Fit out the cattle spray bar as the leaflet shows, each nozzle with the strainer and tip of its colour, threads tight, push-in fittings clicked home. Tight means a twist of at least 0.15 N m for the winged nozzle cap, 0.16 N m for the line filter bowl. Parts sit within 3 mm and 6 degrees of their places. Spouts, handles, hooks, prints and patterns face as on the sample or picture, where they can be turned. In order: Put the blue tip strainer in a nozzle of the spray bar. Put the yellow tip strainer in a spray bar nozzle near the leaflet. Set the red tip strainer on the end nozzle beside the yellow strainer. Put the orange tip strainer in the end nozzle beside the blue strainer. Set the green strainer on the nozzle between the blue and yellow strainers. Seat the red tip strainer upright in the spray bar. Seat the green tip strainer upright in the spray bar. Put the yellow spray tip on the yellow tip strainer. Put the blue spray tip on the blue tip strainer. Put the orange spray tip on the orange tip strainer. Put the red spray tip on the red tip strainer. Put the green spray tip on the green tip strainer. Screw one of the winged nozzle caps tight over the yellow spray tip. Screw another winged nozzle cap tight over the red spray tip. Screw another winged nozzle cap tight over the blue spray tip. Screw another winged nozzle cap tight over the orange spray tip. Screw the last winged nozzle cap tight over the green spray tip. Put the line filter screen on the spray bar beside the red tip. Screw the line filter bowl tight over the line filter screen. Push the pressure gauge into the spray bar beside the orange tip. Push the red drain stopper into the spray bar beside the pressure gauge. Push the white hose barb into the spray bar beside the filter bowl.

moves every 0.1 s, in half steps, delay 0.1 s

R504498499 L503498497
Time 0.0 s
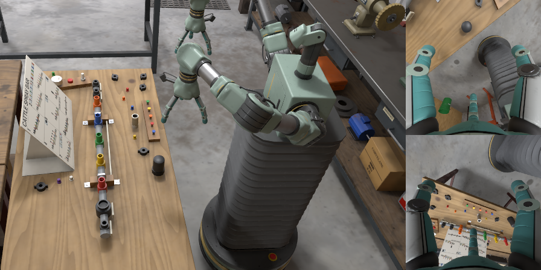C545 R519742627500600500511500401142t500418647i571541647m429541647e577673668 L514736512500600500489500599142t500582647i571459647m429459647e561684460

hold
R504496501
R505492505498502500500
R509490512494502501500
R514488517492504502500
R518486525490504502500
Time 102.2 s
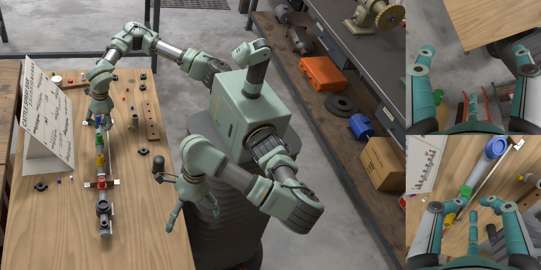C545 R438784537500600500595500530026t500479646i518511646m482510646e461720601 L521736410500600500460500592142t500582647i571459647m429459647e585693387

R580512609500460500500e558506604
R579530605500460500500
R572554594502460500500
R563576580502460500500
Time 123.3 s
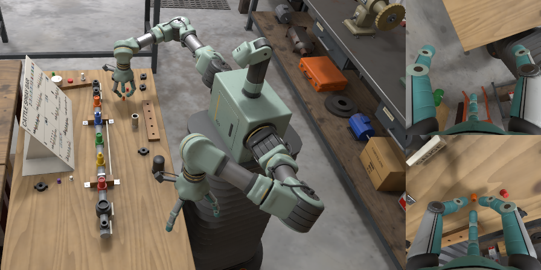C545 R446808615500600500572500570025t500479646i517510647m482510647e505736651 L521736410500600500460500592142t500582647i571459647m429459647e585693387

hold
hold
R502496498
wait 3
R500510502
R498522502t500503500i498499500m502499500
R500532502t500503499i496498498m504498498
R500530502t500502500i498499500m502499500
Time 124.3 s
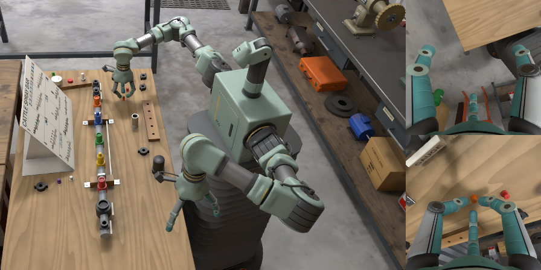C545 R446810615500600500571500570024t500480646i517510647m482510647e505736651 L521736410500600500460500592142t500582647i571459647m429459647e585693387

R502520502t500502500i497498499m503498499
Rt500500501i501500501m500500501
Rt500502499i497498499m503499499
Rt500503501i498499501m502499501
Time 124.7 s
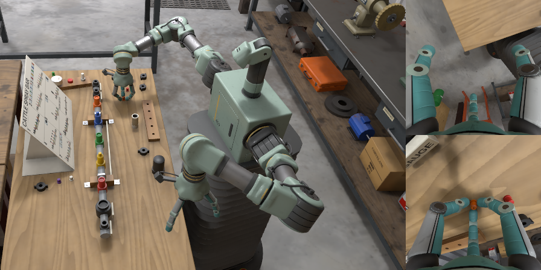C545 R445815616500600500571500570018t500483646i514508646m485508646e504736650 L520736410500600500460500592142t500582647i571459647m429459647e585693387

Rt500504500i497498500m503498500
Rt500504501i497498501m503498501
Rt500505500i496498500m504498500
Rt500505500i496498500m504498500
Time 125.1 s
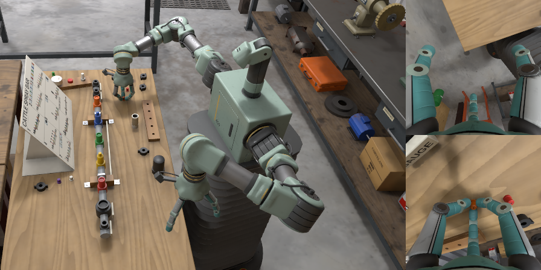C545 R445814616500600500571500570012t500486647i512507646m488507646e504736650 L521736410500600500460500592142t500582647i571459647m429459647e585693387

Rt500502499i498499499m502499499
Rt500504497i494496496m506496496
R502498500t500507495i490494493m510494493
R502494500t500509495i489494493m511494493
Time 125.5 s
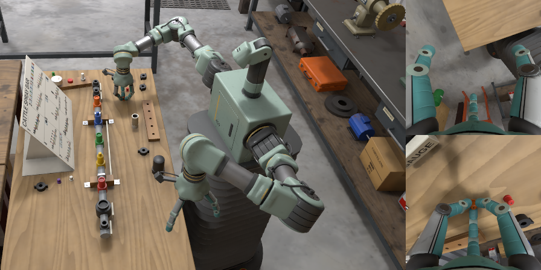C545 R445814616500600500571500570009t500488647i511506647m489506647e504736650 L521736410500600500460500592142t500582647i571459647m429459647e585693387

R502480500
R502458498t500508496
R498424492
R491396486
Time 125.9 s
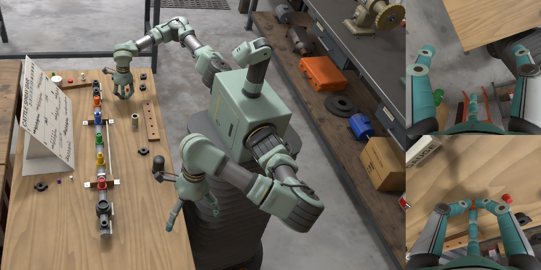C545 R445812616500600500572500570007t500489646i510506646m490505646e504736651 L521736410500600500460500592142t500582647i571459647m429459647e585693387

R477382472
R466386458
R450402440
R436424424e416448443
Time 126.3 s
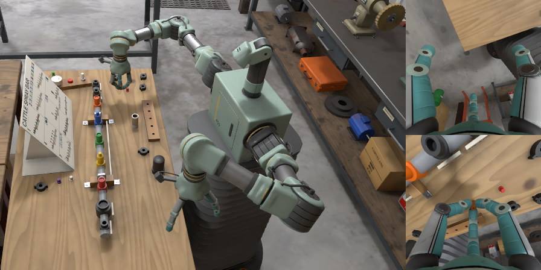C545 R442793612500600500571500570007t500489646i510506646m490505646e502734649 L521736410500600500460500592142t500582647i571459647m429459647e585693387

R425448412500498500500e405448431
R420470409e404450421
R427492412e415468423
R438508424
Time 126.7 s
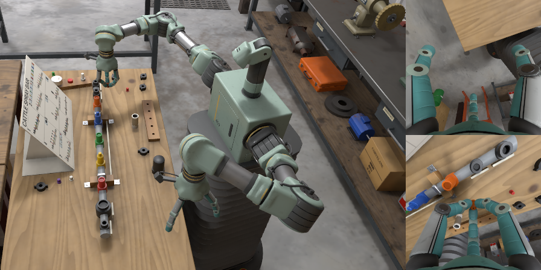C545 R429783597500600500571500570007t500489646i510506646m490505646e487725638 L520736410500600500460500592142t500582647i571459647m429459647e585693387

R460518450
R482522475
R497516495
hold
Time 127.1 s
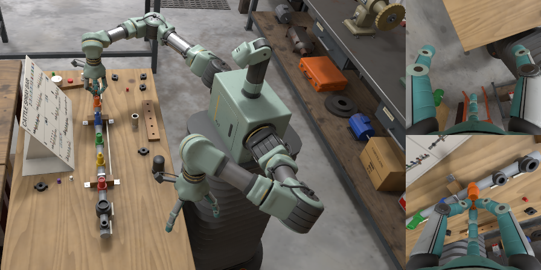C545 R420786587500600500571500570007t500489646i510506646m490505646e477723629 L520736410500600500460500592142t500582647i571459647m429459647e585693387

R502500502
hold
hold
hold
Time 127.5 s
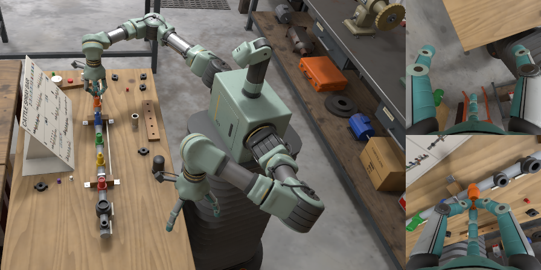C545 R420787587500600500571500570007t500489646i510506646m490505646e477724629 L521736410500600500460500592142t500582647i571459647m429459647e585693387

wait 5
R504498501
hold
hold
hold
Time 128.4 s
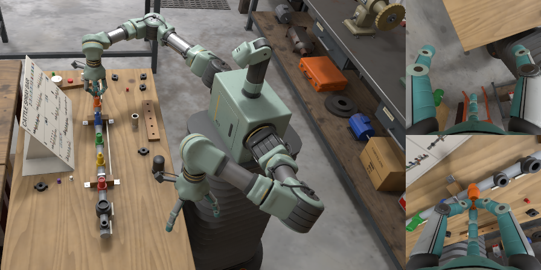C545 R420787587500600500571500570007t500489646i510506646m490505646e477724629 L521736410500600500460500592142t500582647i571459647m429459647e585693387

R502504502
R502512502
R502518502
R502516502
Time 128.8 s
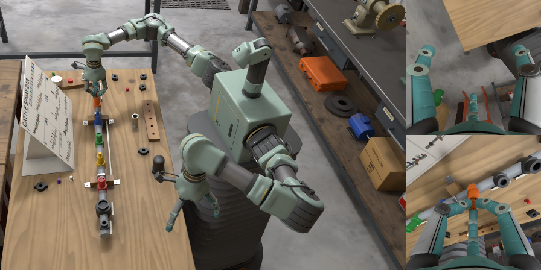C545 R420789587500600500571500570007t500489646i510506646m490505646e477724629 L521736410500600500460500592142t500582647i571459647m429459647e585693387

hold
R504502499
hold
hold
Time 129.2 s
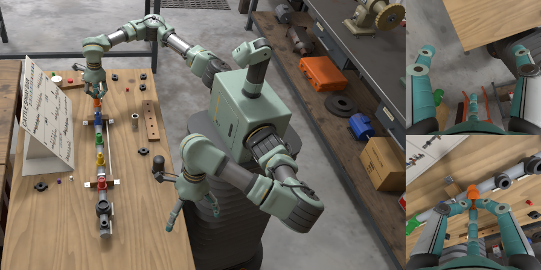C545 R420791587500600500571500570007t500489646i510506646m490505646e477725629 L521736410500600500460500592142t500582647i571459647m429459647e585693387

hold
Rt500504498i495497497m505498497
Rt500501500i499500500m501500500
Rt500498500i501501500m499501500
R502496502t500497500i502501500m498501500
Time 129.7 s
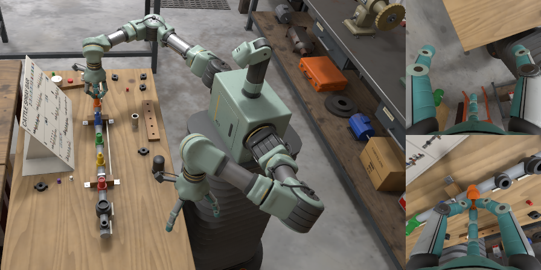C545 R420791587500600500571500570009t500488646i511506646m489506646e477725629 L521736410500600500460500592142t500582647i571459647m429459647e585693387

Rt500497500i503501500m497501500
hold
R502496500t500498500i502501500m498501500
R502494500t500496500i503502500m497502500
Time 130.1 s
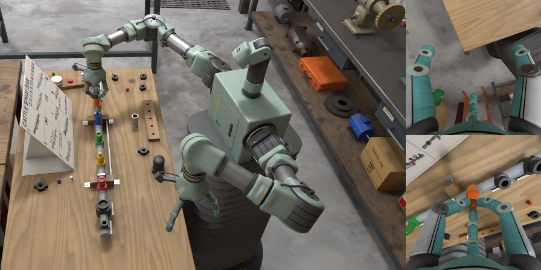C545 R420791587500600500571500570015t500485646i513507646m486507646e477725629 L521736410500600500460500592142t500582647i571459647m429459647e585693387

R504478499t500495500i504503500m497503500
R505462503
R520448526m498502500
R537446555
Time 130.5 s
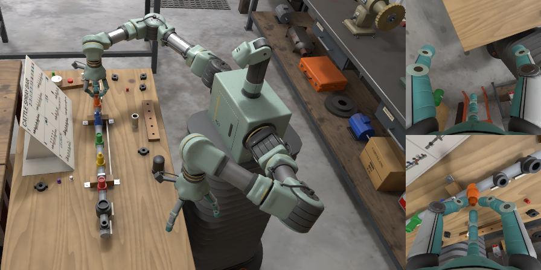C545 R421787588500600500571500571023t500480646i517510646m483510646e477724630 L521736410500600500460500592142t500582647i571459647m429459647e585693387

R556460586500502500500
R566480604
R571498613502504500500
R571510615
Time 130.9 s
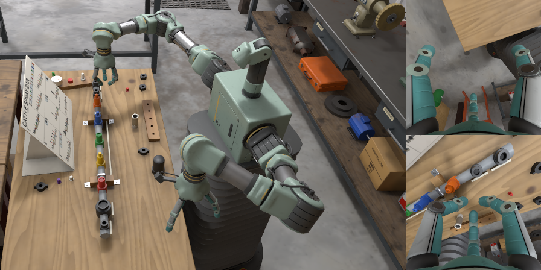C545 R430781603499600500572501570025t500480646i518510646m482510646e488725639 L521736410500600500460500592142t500582647i571459647m429459647e585693387

R568524612502504498500
R567540606
R560562595500502500500
R553580580500502500500
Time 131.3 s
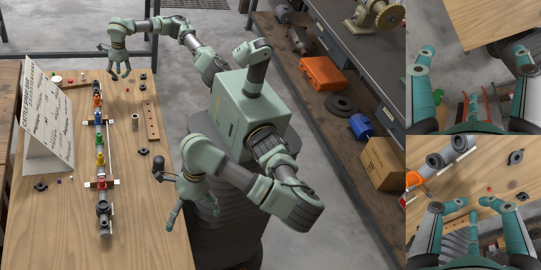C545 R441786622500600500573500568025t500480646i518510646m482510646e503734650 L521736410500600500460500592142t500582647i571459647m429459647e585693387

R539594557e551540517
R524596536502502500500
R512576516
R505552505500502500500
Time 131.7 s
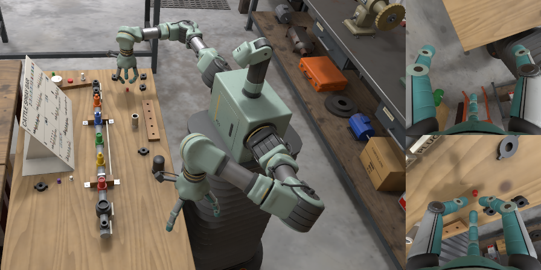C545 R447803632500600500574500568025t500480646i518510646m482510646e514741654 L521736411500600500460500592142t500582647i571459647m429459647e585693387

R504524501
R504508499
hold
hold
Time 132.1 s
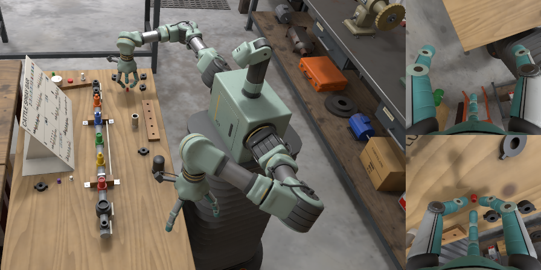C545 R448808633500600500574500567025t500480646i518510646m482510646e514742654 L520736410500600500460500592142t500582647i571459647m429459647e585693387

hold
R502508500
R502520502t500503500i498499500m502499500
R503530503t500503499i497498499m503498499e491492498
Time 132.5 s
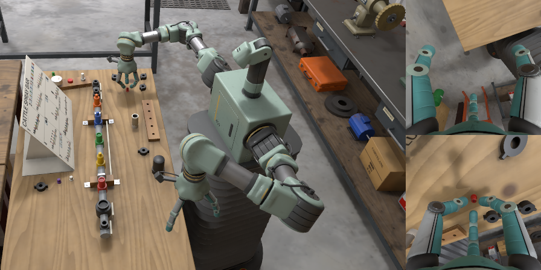C545 R448809633500600500574500567025t500480646i518510646m482510646e514742654 L521736410500600500460500592142t500582647i571459647m429459647e585693387

R502530502t500502500i498499500m502499500e491488498
R502520500t500502499i497498499m502499499
Rt500505498i494497497m506497497
Rt500501500i499500500m500499500
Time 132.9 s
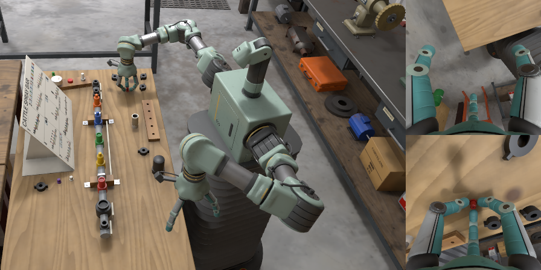C545 R448814633500600500574500567018t500483646i515508646m485509646e513740654 L521736410500600500460500592142t500582647i571459647m429459647e585693387

Rt500502499i497498499m503498499
Rt500501501i500500502m500500502
Ri499499502
Rt500502502i499499502m501499502
Rt500503501i497498501m503498501
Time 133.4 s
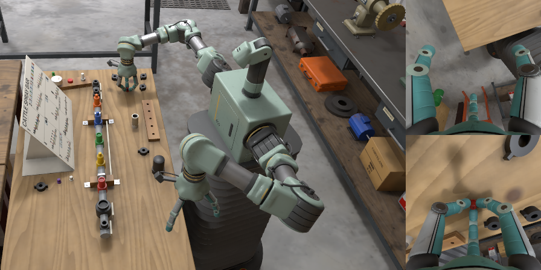C545 R448814633500600500574500567013t500486646i512507646m487507646e513740654 L521736410500600500460500592142t500582647i571459647m429459647e585693387

Rt500504501i495497500m504498501
Rt500505500i495497500m505497500
Rt500503498i495497497m504498497
Rt500506496i491495494m508495494
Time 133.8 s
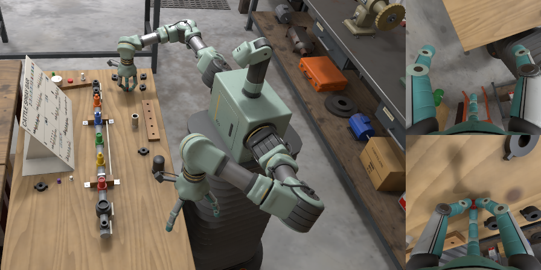C545 R448814633500600500574500567009t500488648i510506648m489507648e513740654 L521736410500600500460500592142t500582647i571459647m429459647e585693387

Rt500509494i488493491m512493492
R502494500m511494493
R504478499t500508496i489494494
R503456493
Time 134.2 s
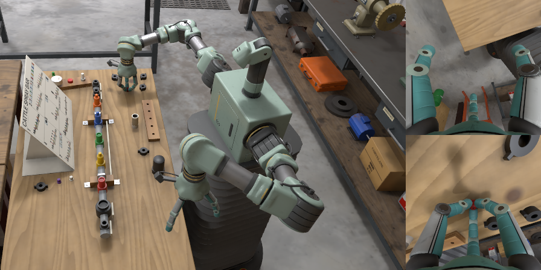C545 R448814633500600500574500567007t500489646i509505646m489506646e513740654 L521736410500600500460500592142t500582647i571459647m429459647e585693387

R502428473
R500408447
R500406418
R501416395
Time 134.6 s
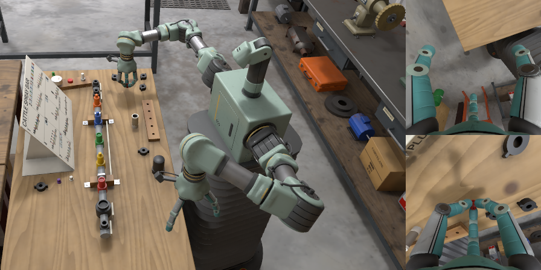C545 R448804629500600500574500567007t500489646i510505647m490506646e513739654 L521736411500600500460500592142t500582647i571459647m429459647e585693387

R500434381
R500446373
R502458370
R501464369
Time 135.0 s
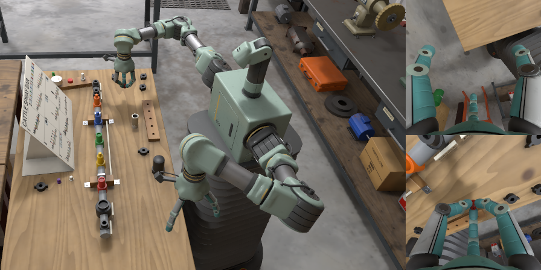C545 R447792610500600500574500567007t500489646i510505647m490506646e504734651 L521736410500600500460500592142t500582647i571459647m429459647e585693387

R501470367
R501474367e411456434
R500478365e412456427
R500482365e412458417
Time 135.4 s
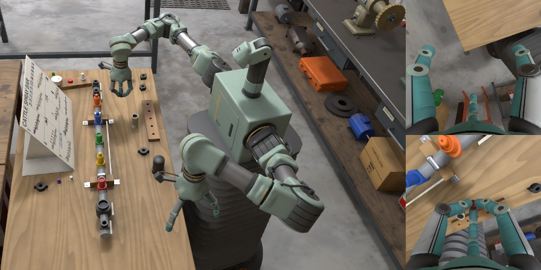C545 R447786586500600501574499567007t500489646i510505647m490506646e490728642 L521736410500600500460500592142t500582647i571459647m429459647e585693387

R500484365
R502486364
R500488365
R500492365
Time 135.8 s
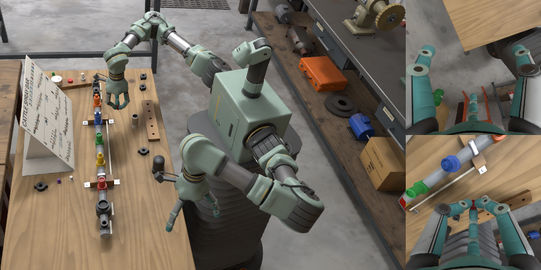C545 R447784562500600501574499567007t500489646i510505647m490506646e475721626 L521736410500600500460500592142t500582647i571459647m429459647e585693387

R500492365i489494493m510493494
R500494365
R501494367
R500496365
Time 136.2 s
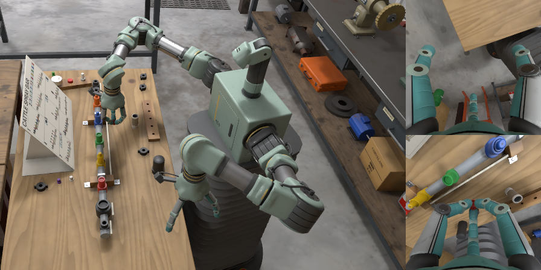C545 R446783538500600501574499567007t500489646i509505646m489506646e463719606 L521736410500600500460500592142t500582647i571459647m429459647e585693387

R501496367
R500496365
R499498367
R501498367
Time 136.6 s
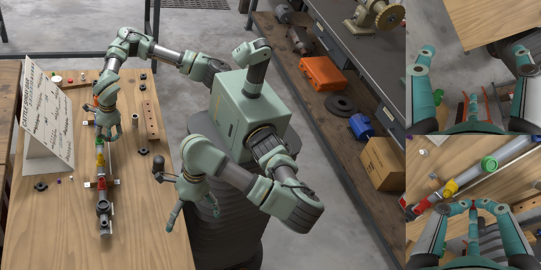C545 R446782514500600501574499567007t500489646i509505646m489506646e456718583 L521736410500600500460500592142t500582647i571459647m429459647e585693387

R499498367
R499498369
R499504377
R500510391
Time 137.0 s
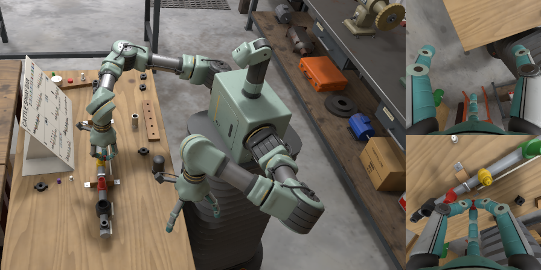C545 R446783490501600501574499567007t500489646i509505646m489506646e455718559 L521736410500600500460500592142t500582647i571459647m429459647e585693387

R500518428
R501524467498498502500
R501518494
hold
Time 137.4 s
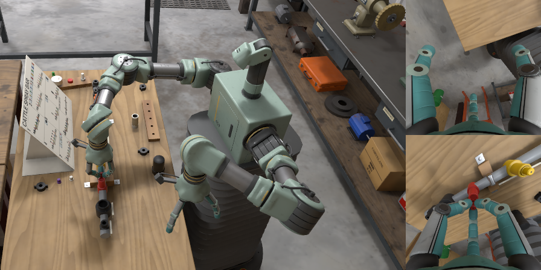C545 R446786474500600501574499567007t500489646i509505646m489506646e458721544 L521736410500600500460500592142t500582647i571459647m429459647e585693387

hold
R503498503
hold
hold
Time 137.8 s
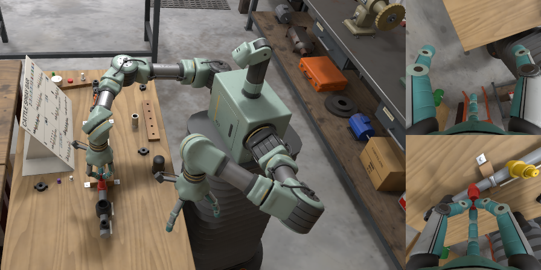C545 R446787475500600500574500568007t500489646i509505646m489506646e458722544 L521736410500600500460500592142t500582647i571459647m429459647e585693387

hold
hold
hold
hold
